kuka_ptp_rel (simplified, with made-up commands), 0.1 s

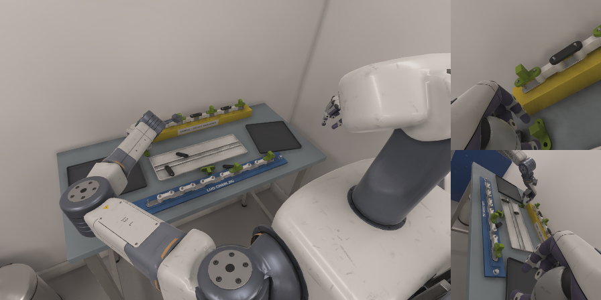R joints 57 101 -57 105 142 -62 -67, 418 -410 201, 13 22 -97, 48 84 26, 15, tips 15 26 124, 15 67 125, 6 44 74, -10 40 66, -21 39 59. L joints 75 30 -81 71 40 -60 60, 749 183 54, 13 1 -99, -98 -13 -13, 14, tips 15 -27 125, 15 -67 126, 6 -43 74, -10 -40 66, -22 -39 60. Torso joints 683. Base. Camera -21 321 712, 62 -41 -67, -49 -87 8

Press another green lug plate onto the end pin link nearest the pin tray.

R: PTP_REL {A1 -0.04, A2 -0.06, A3 0.05, A4 -0.05, A5 -0.04, A6 -0.02, A7 0.03}
R: GRIP(14.3)
L: PTP_REL {A1 -0.31, A2 -0.69, A3 -0.02, A4 -1.89, A5 0.06, A6 1.14, A7 -0.67}
L: GRIP(13.0)
